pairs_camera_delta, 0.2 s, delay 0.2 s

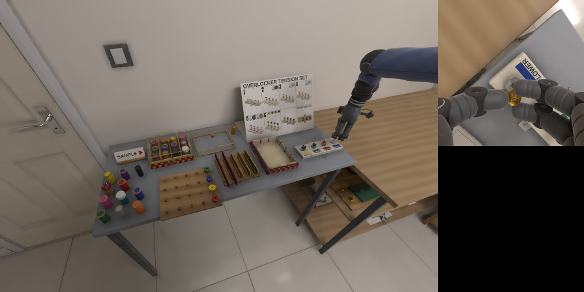R 593 -55 907, 0 72 70, -46 62 -64, 4, tips 0 -14 158, 15 12 160, -15 12 160. Base. Head 4 43. Camera 654, -1 -73 -69

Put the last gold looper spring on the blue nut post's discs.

position x=-2 y=+3 z=+3 grip=-3 thumb thumb_x=+0 thumb_y=+1 thumb_z=-1 index index_x=+0 index_y=-2 index_z=-1 middle middle_x=+0 middle_y=-1 middle_z=-1 | base forward=+0 left=+0 turn_left=+0.0 | head pan=-0.1 tilt=+0.0
